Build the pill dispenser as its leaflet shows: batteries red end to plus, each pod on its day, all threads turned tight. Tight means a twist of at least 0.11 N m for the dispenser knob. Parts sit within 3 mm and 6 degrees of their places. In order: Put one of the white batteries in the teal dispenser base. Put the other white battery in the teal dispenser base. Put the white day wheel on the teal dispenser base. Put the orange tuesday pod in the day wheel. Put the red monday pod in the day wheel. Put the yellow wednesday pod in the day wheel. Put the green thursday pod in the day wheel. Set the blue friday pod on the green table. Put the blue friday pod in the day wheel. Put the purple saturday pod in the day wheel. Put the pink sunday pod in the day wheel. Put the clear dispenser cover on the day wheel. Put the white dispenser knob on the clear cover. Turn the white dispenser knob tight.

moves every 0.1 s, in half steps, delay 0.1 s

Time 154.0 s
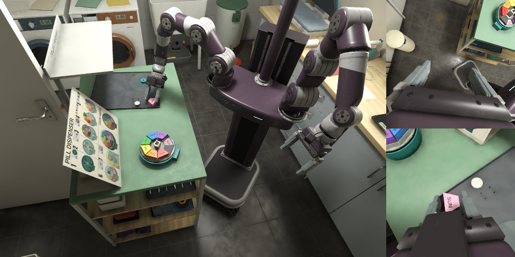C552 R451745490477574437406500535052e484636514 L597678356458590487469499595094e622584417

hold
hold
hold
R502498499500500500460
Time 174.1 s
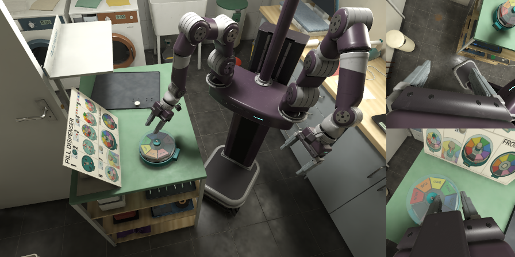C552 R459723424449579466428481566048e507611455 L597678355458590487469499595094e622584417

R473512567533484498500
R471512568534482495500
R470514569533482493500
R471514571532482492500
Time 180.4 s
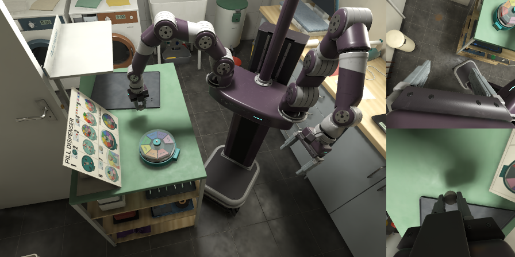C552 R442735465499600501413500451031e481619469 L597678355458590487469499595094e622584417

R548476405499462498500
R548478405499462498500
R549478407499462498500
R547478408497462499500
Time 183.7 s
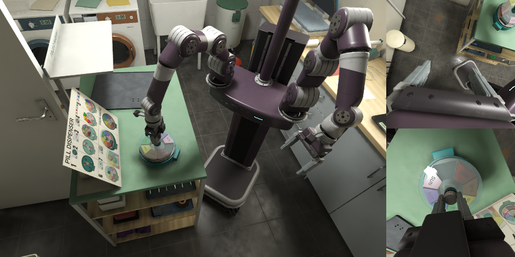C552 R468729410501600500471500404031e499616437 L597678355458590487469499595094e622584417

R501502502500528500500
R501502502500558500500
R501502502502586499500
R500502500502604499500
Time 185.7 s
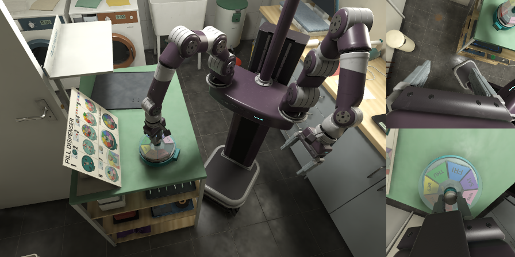C552 R469730409501600500573499568031e499616437 L597678355458590487469499595094e622584417

R499502503502614499500
R499502503502616499500
R499502503502616499500
R499502503502612499500
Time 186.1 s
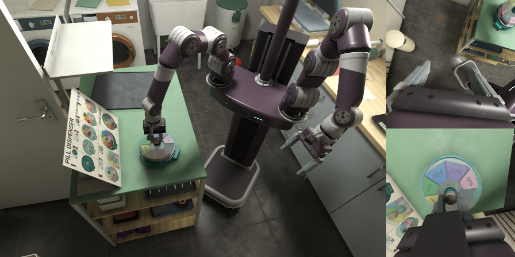C552 R468730409501600500600499502031e499616437 L597678355458590487469499595094e622584417

R499502503500596500500
R499502503500576500500
R499502503499544498500
hold
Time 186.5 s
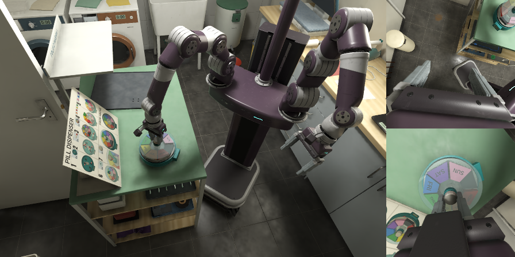C552 R468730409501600500582499443031e499616437 L597678355458590487469499595094e622584417

hold
R501502502500500500510
hold
hold
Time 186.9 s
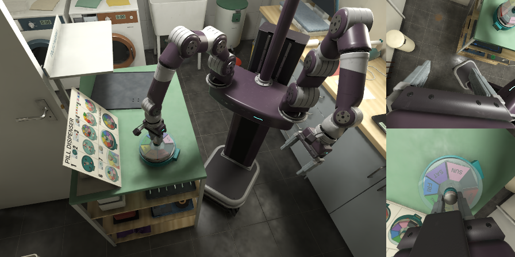C552 R468730410501600500581500441041e499616437 L597678355458590487469499595094e622584417

hold
R501498502499496498500
R501498502500474500500
R501498502500448500500
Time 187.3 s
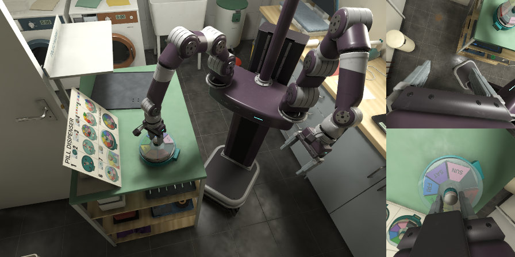C552 R468730410501600500585499447041e498616437 L597678355458590487469499595094e622584417

R501498502498420501500
R501498502498400501500
R501498502500392500500
R501498502500392500500
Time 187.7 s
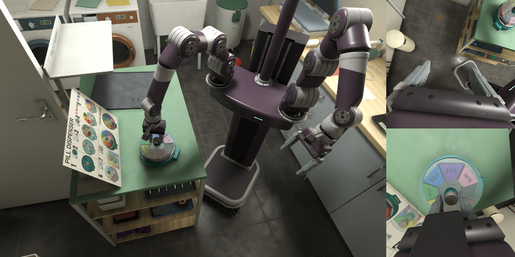C552 R468730410501600500600499502041e499616437 L597678355458590487469499595094e622584417

R501498502499392498500
R501498502499390498500
R501498502498390501500
R501500502498392501500
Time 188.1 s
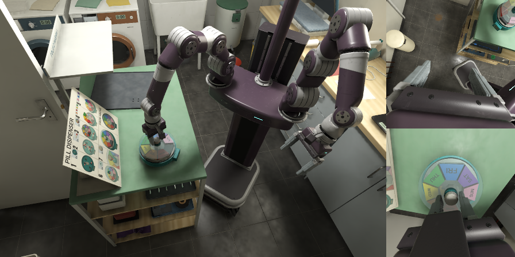C552 R468730410501600500569499572041e499616437 L597678355458590487469499595094e622584417

R501498502500392500500
R501498502500390500500
R501498502498390501500
R501500502500392500500
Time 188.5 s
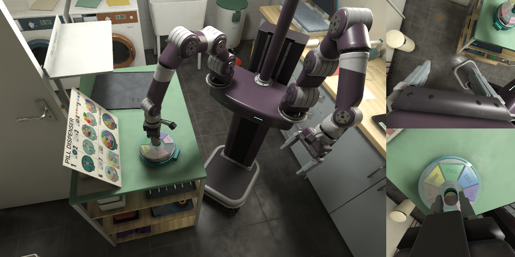C552 R468730410501600500487500599041e499616437 L597678355458590487469499595094e622584417

R501498502500392500500
R503498501500390500500
R503498501500390500500
R501498502500392500500
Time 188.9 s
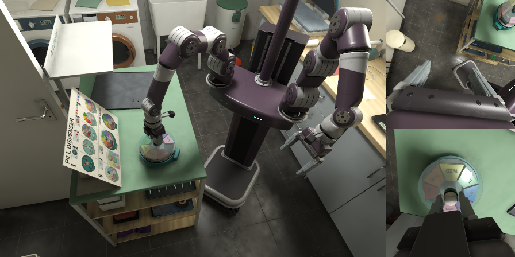C552 R468730410501600500426501567041e499616437 L597678355458590487469499595094e622584417

R501498502497392499500
R501500502497390499500
R501500502500390500500
R501498502501392502500
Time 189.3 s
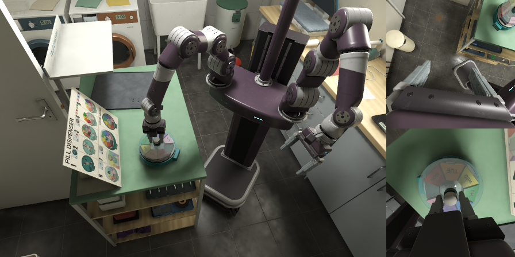C552 R468730410502600500400502494041e499616437 L597678355458590487469499595094e622584417

R501498502498392501500
R501498502498394501500
R501498502498408501500
R501498502500428500500
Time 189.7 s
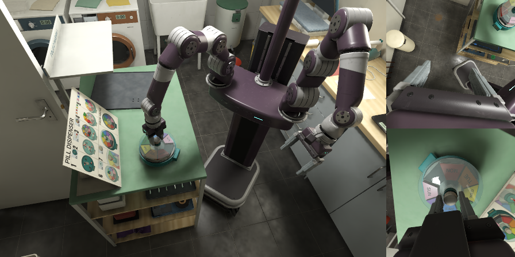C552 R468730410501600500432501426041e499617437 L597678355458590487469499595094e622584417

R501498502500460500500
hold
hold
R501498502500500500460
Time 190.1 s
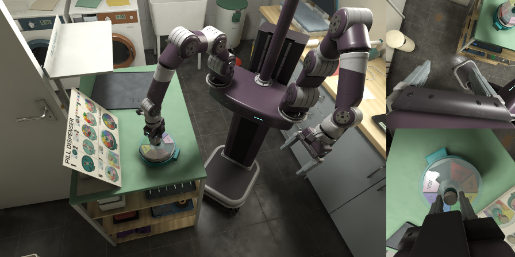C552 R468730410501600500453501412041e499617437 L597678355458590487469499595094e622584417

hold
hold
hold
R501498502500504500500
R501498502500528500500
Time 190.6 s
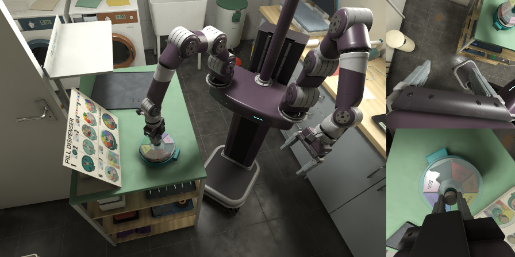C552 R468730410501600500453501412030e499617437 L597678355458590487469499595094e622584417

R501498502500554500500
R501498502500580500500
R500498500500598500500
R500498500500608500500
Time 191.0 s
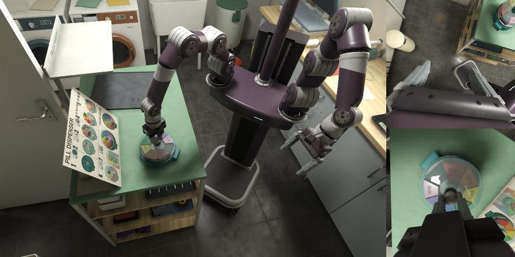C552 R468730410501600500419501441030e499617437 L597678355458590487469499595094e622584417

R500498500500610500500
R500498500502608499500
R500498500502608499500
R500498500502610499500
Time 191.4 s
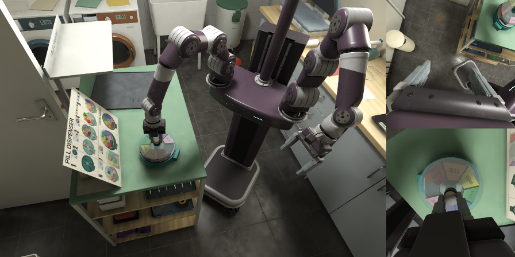C552 R468730410501600500400501506030e499616437 L597678355458590487469499595094e622584417

R500498500500610500500
R498498501500608500500
R498498501500608500500
R498498501500610500500
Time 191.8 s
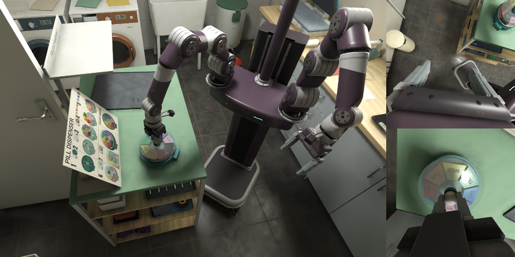C552 R469730410501600500434501576030e499617437 L597678355458590487469499595094e622584417

R498498501500610500500
R498498501502610499500
R498498501502608499500
R498498501502608499500
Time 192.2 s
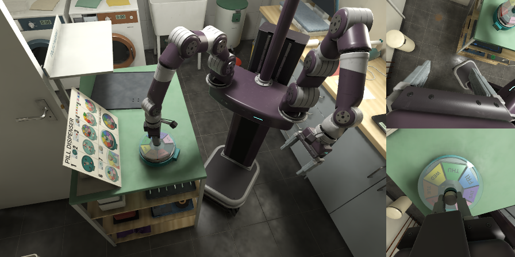C552 R469730410501600500508500600030e499617437 L597678355458590487469499595094e622584417

R501498502502610499500
R501498502502610499500e494496494 Le500500500
R501498502502608499500
R501498502502608499500
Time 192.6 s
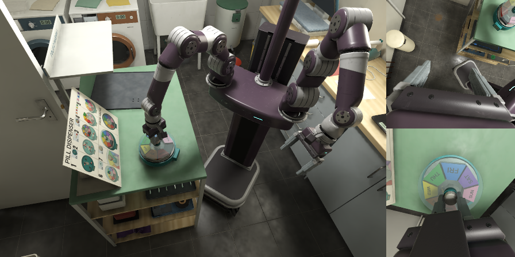C552 R468730410501600499577500564030e498616437 L597678355458590487469499595094e622584417

R501498502502610499500
R501498502502610499500
R501498502501606497500
R501498502501592497500
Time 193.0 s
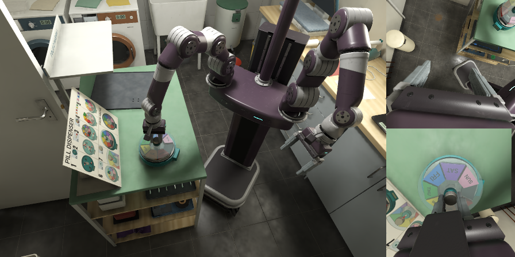C552 R468730410500600500598500480030e498616437 L597678355458590487469499595094e622584417

R503498501501572497500
R503498501499540498500
R503498501499514498500
hold
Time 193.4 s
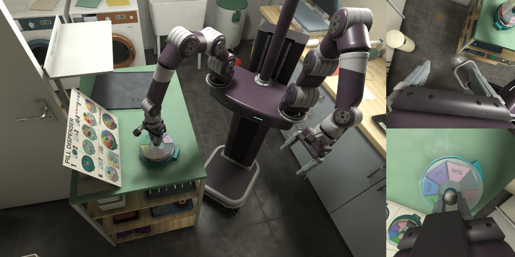C552 R468731410501600500581500442030e498616437 L597678355458590487469499595094e622584417

hold
R503498501499500498511
hold
hold
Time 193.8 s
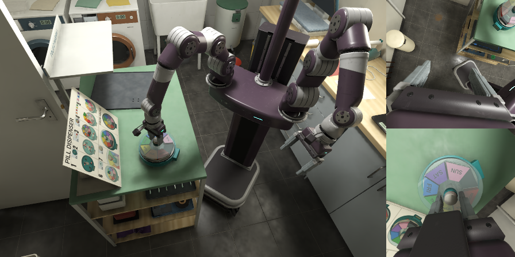C552 R468730409501600500581499441041e498616437 L597678355458590487469499595094e622584417

hold
R502498504500496500500
R502498504500474500500
R501498502498446501500
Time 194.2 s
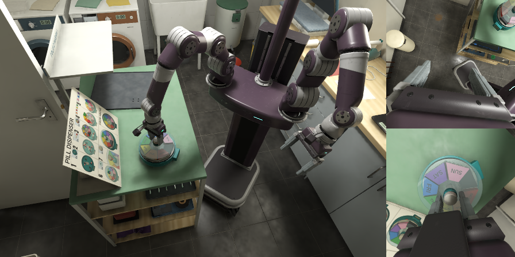C552 R468730410501600500582499443041e498616437 L597678355458590487469499595094e622584417

R501500502498418501500
R501500502500400500500
R501498502500394500500
R501498502498392501500
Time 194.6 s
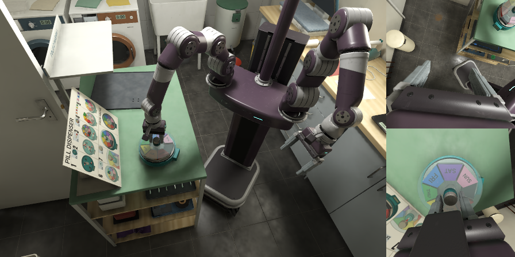C552 R468731410501600500599499511041e498616437 L597678355458590487469499595094e622584417

R501498502498390501500
R501498502500390500500
R500498500500392500500
R500498500499392498500
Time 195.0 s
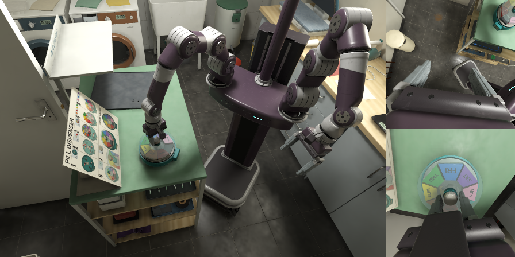C552 R468731410501600500562499579041e498616437 L597678355458590487469499595094e622584417

R501498502499390498500
R501498502498390501500
R501498502498392501500
R501498502500392500500
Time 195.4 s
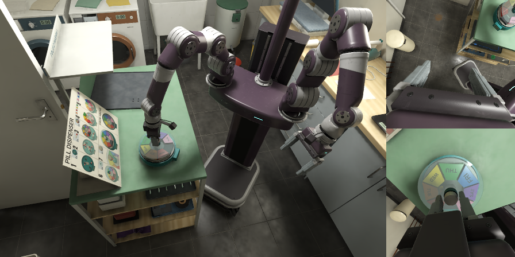C552 R468731410501600500496500600041e498616437 L597678355458590487469499595094e622584417

R501498502500390500500
R501498502498390501500
R501498502498392501500
R501498502500392500500
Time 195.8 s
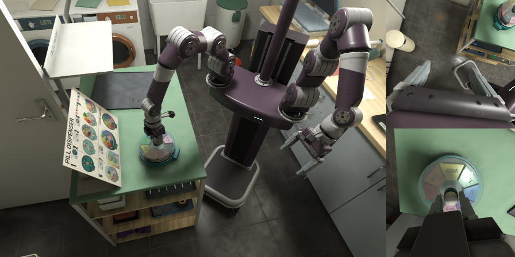C552 R468731410501600500426501567041e498616437 L597678355458590487469499595094e622584417

R501498502500390500500
R501498502500390500500
R501498502498392501500
R503498501498392501500
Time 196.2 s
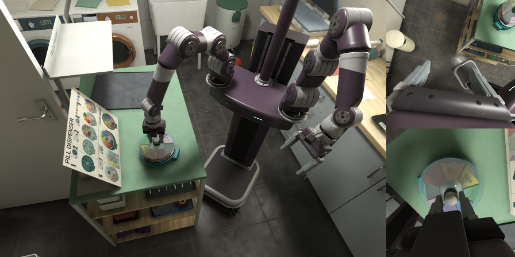C552 R468730410501600500400501494041e498616437 L597678355458590487469499595094e622584417

R501498502500392500500
R501498502500394500500
R501498502498408501500
R501498502498428501500
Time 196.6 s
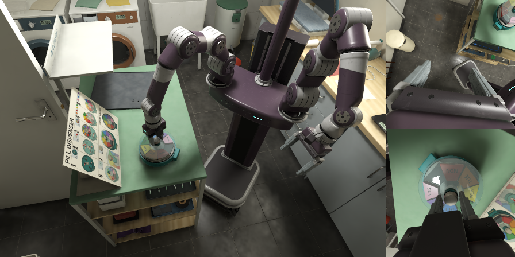C552 R468730410501600500432501426041e498616437 L597678355458590487469499595094e622584417

R501498502500460500500
R501500502500486500500
hold
R501498502500500500460
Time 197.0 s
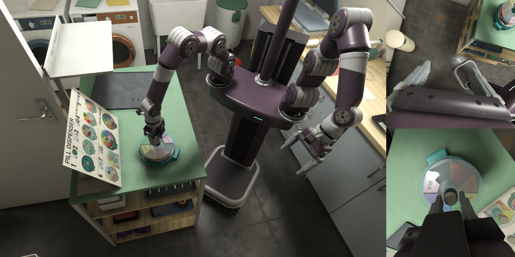C552 R468731410501600500453501412041e498616437 L597678355458590487469499595094e622584417

hold
hold
hold
R501498502500506500500
R501498502500528500500
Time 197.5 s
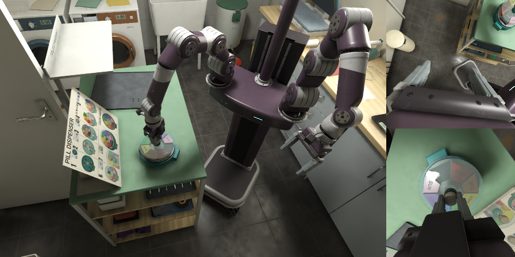C552 R468731410501600500453501412031e498616437 L597678355458590487469499595094e622584417

R501498502500554500500
R501498502500580500500
R501498502500598500500
R501498502502608499500
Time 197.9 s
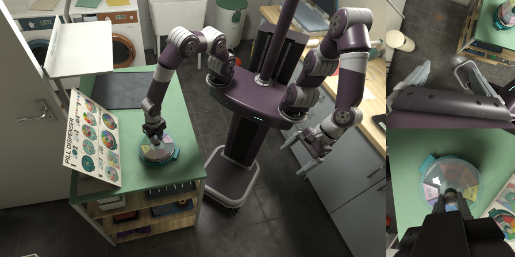C552 R468731410501600500414501449031e498616437 L597678355458590487469499595094e622584417

R501498502502608499500
R501498502502608499500
R501498502502610499500
R503498501502610499500
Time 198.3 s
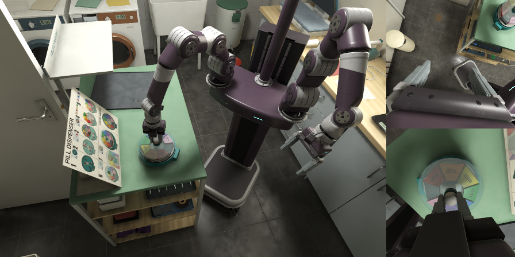C552 R468731410501600500401501516031e498616437 L597678355458590487469499595094e622584417

R503498501502608499500
R503498501502608499500
R503498501500610500500
R503498501500610500500
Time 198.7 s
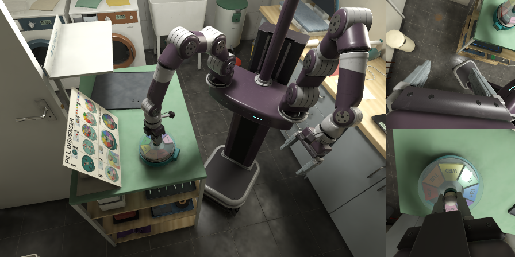C552 R468731410501600500442500582031e498617437 L597678355458590487469499595094e622584417

R503498501500610500500
R503498501500610500500
R503498501500608500500
R503498501502608499500
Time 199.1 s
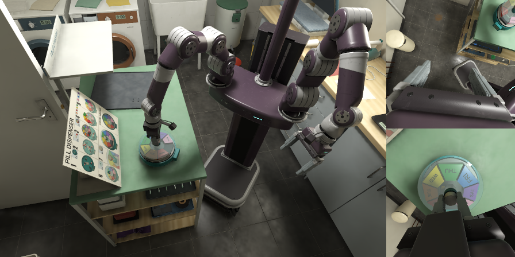C552 R468731410501600500518500598031e498616437 L597678355458590487469499595094e622584417

R503498501502610499500
R503498501502610499500
R503498501502608499500
R501498502502608499500
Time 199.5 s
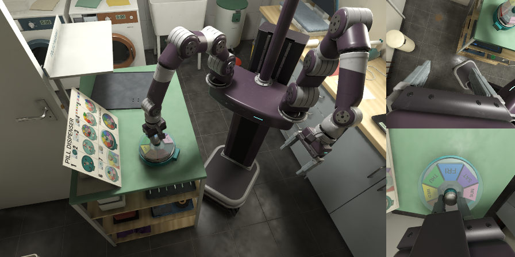C552 R468731410501600500583499556031e498617437 L597678355458590487469499595094e622584417

R501498502502610499500
R501498502502610499500
R501498502501606497500
R501498502499592498500
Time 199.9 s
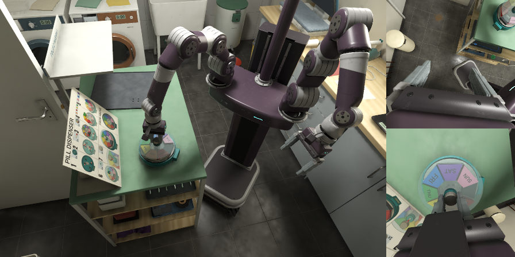C552 R468731410501600500598499480031e499617437 L597678355458590487469499595094e622584417

R501498502499572498500
R501498502501540497500
hold
R501498502499502498500
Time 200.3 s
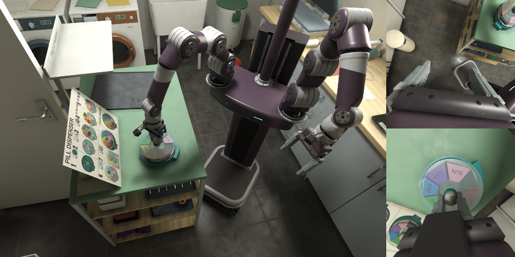C552 R468731410501600500581500441031e498617437 L597678355458590487469499595094e622584417

hold
hold
R501498502499500498510
hold
hold
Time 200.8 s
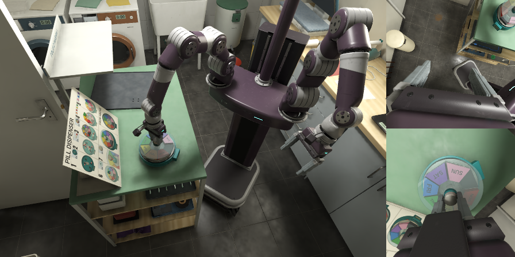C552 R468731410501600500581499441041e498617437 L597678355458590487469499595094e622584417

hold
R501498502500496500500
R501498502498474501500
R503498501498446501500
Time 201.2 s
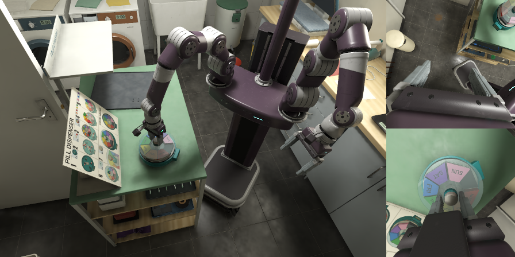C552 R468731410502600500581499442041e498617437 L597678355458590487469499595094e622584417

R503498501500418500500
R501498502500400500500
R501498502498394501500
R501498502498392501500
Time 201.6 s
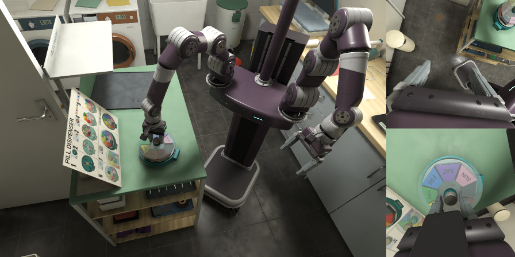C552 R468731410501600500600499501041e498617437 L597678355458590487469499595094e622584417

R501498502500390500500
R501500502500390500500
R501500502499392498500
R501498502497392499500
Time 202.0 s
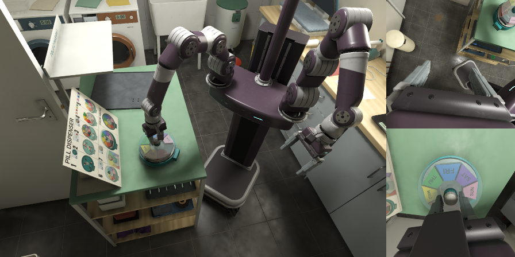C552 R468731410501600500576499565041e499617437 L597678355458590487469499595094e622584417

R501498502498390501500
R501498502498390501500
R501498502500392500500
R500498500500392500500
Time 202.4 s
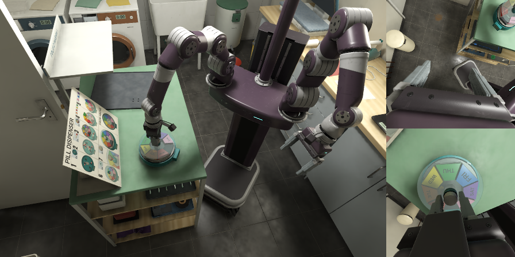C552 R468731410501600500497500600041e498617437 L597678355458590487469499595094e622584417

R500498500500390500500
R501498502498390501500
R502498504498392501500
R502498504500392500500
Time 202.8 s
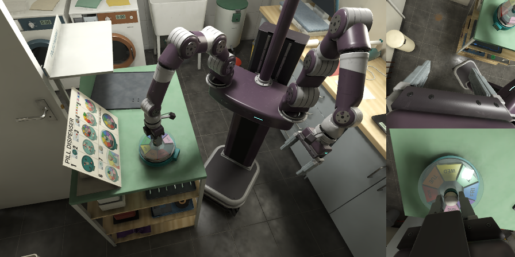C552 R468731410501600500426501567041e499617437 L597678355458590487469499595094e622584417

R501498502500390500500
R500498500498390501500
R501498502498392501500
R501498502500392500500
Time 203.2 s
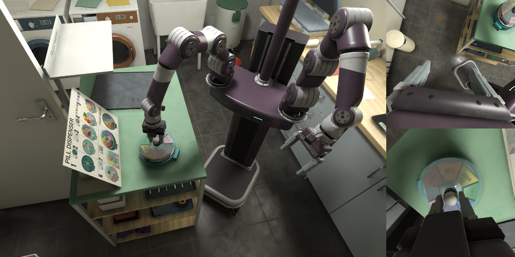C552 R468731410501600500400501504041e498617437 L597678355458590487469499595094e622584417

R503498501500390500500
R503498501498394501500
R501498502498408501500
R501498502500430500500
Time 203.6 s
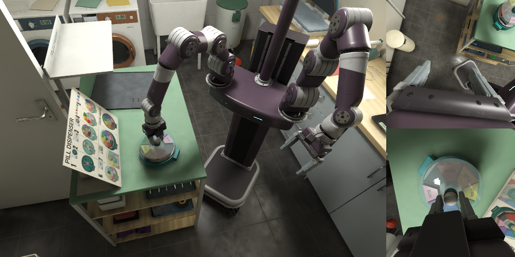C552 R468731409501600500432501426041e499617437 L597678355458590487469499595094e622584417

R501498502500460500500
hold
hold
R501500502500500500460
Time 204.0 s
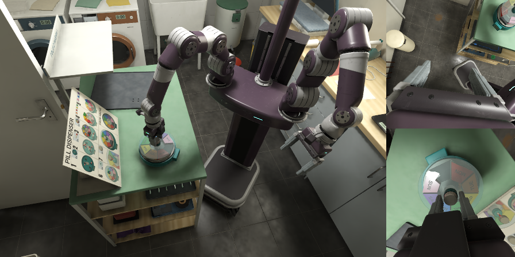C552 R468731409501600500453501412041e499617437 L597678355458590487469499595094e622584417

hold
R501498502
R501498502
R501498502498506501500
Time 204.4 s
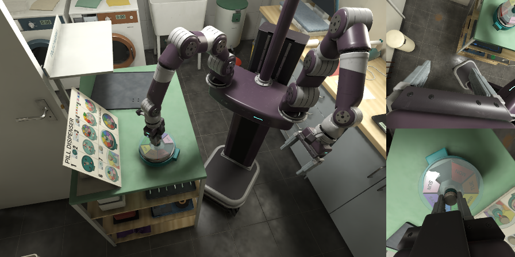C552 R468731410502600500453501412031e499617437 L597678355458590487469499595094e622584417

R501498502500528500500
R501498502500556500500
R501498502500582500500
R501498502500602500500
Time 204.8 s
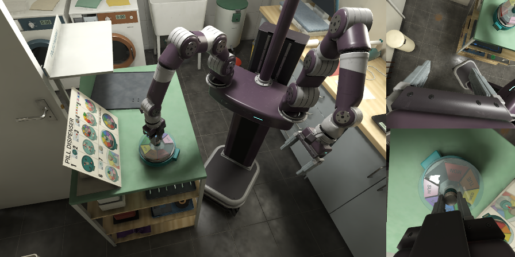C552 R468731410501600500431501428031e499617437 L597678355458590487469499595094e622584417

R501498502502610499500
R501498502502612499500
R501498502502612499500
R501498502502612499500
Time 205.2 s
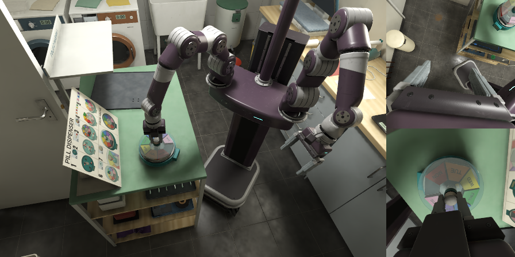C552 R468731410501600500400501510031e499617437 L597678355458590487469499595094e622584417

R501498502502612499500
R501498502502614499500e494496494 Le498500501
R501498502502614499500
R501498502502612499500
